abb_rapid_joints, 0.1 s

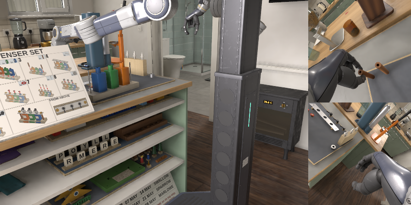R joints 92 70 -57 113 84 -91 -2, 388 -375 1146, 0 0 -100, 97 26 0, 34, tips 15 22 124, 24 72 126, 6 71 125, -10 40 66, -21 39 59. L joints 23 76 -73 25 59 -48 16, 756 317 974, 0 0 -100, -98 -18 0, 4, tips 15 -33 124, 16 -61 125, 6 -43 74, -10 -40 66, -21 -39 60. Torso joints 662. Base. Camera -580 916 1247, 67 -67 -32, -71 -70 -3
T_ROB_R: MoveAbsJ [92.3,69.7,-56.6,113.2,83.6,-90.6,-2.4], vmax, fine, tool0;
T_ROB_R: g_MoveTo 34.3;
T_ROB_R: Set_thumb [14.9,22.2,124.2];
T_ROB_R: Set_index [23.7,71.6,125.6];
T_ROB_R: Set_middle [6.2,71.4,125.2];
T_ROB_R: Set_ring [-9.9,40.1,65.7];
T_ROB_R: Set_little [-21.1,39.4,59.1];
T_ROB_L: MoveAbsJ [22.6,76.0,-72.7,25.2,59.1,-48.3,15.7], vmax, fine, tool0;
T_ROB_L: g_MoveTo 3.7;
T_ROB_L: Set_thumb [15.2,-33.4,124.3];
T_ROB_L: Set_index [16.0,-60.8,125.4];
T_ROB_L: Set_middle [6.3,-43.4,74.2];
T_ROB_L: Set_ring [-10.1,-39.8,66.1];
T_ROB_L: Set_little [-21.4,-38.7,59.9];
Set_torso [662.2];
Set_base [0.0,0.0,0.0];

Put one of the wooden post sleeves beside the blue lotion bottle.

T_ROB_R: g_MoveTo 34.4;
T_ROB_R: Set_thumb [15.1,22.3,124.2];
T_ROB_R: Set_index [23.6,71.6,125.6];
T_ROB_R: Set_middle [6.2,71.5,125.2];
T_ROB_R: Set_ring [-10.0,40.0,65.7];
T_ROB_R: Set_little [-21.5,39.3,58.5];
T_ROB_L: g_MoveTo 0.0;
T_ROB_L: Set_thumb [16.2,-46.1,120.3];
T_ROB_L: Set_index [17.4,-48.2,121.4];
T_ROB_L: Set_middle [6.3,-43.3,71.7];
T_ROB_L: Set_ring [-10.2,-40.3,63.9];
T_ROB_L: Set_little [-20.9,-39.2,57.4];
Set_base [-0.2,-0.1,0.0];
